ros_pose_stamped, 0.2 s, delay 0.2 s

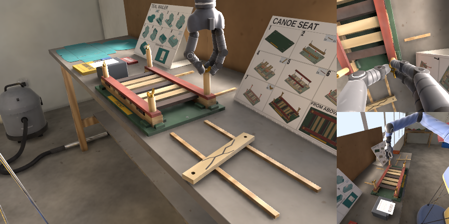R 784 -238 963, -1 0 -100, 96 -28 -1, 3, tips 0 -17 175, 15 3 175, -15 14 179. Base. Camera 256 -957 1244, 42 80 -43, 86 -50 -8
pose: {position: {x: 0.7842, y: -0.2378, z: 0.9634}, orientation: {x: -0.799, y: -0.601, z: 0.003, w: 0.002}}
gripper: {position: 0.0029}
thumb: {thumb_x: 0.0000, thumb_y: -0.0167, thumb_z: 0.1753}
index: {index_x: 0.0152, index_y: 0.0028, index_z: 0.1752}
middle: {middle_x: -0.0152, middle_y: 0.0145, middle_z: 0.1793}
base: {forward: 0.0000, left: 0.0000, turn_left: 0.000}

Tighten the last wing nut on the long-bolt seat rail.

pose: {position: {x: 0.7838, y: -0.2387, z: 0.9628}, orientation: {x: -0.802, y: -0.598, z: 0.005, w: 0.000}}
gripper: {position: 0.0118}
thumb: {thumb_x: 0.0000, thumb_y: -0.0218, thumb_z: 0.1755}
index: {index_x: 0.0152, index_y: 0.0078, index_z: 0.1750}
middle: {middle_x: -0.0152, middle_y: 0.0195, middle_z: 0.1787}
base: {forward: -0.0001, left: 0.0000, turn_left: 0.000}
